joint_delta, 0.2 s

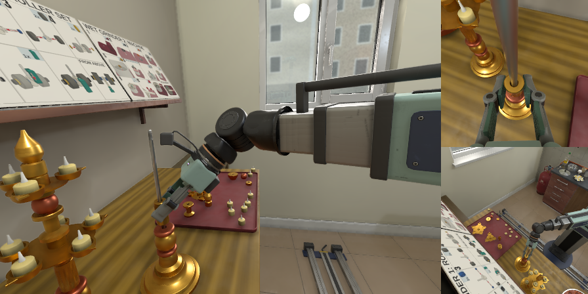R joints 31 87 45 38 42 -60 116, 675 -220 181, 70 26 -67, 35 -94 0, 26. Torso joints 694. Camera 474 121 403, 19 -95 -25, -98 -18 -6

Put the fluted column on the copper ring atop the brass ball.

R499488501501502508492490
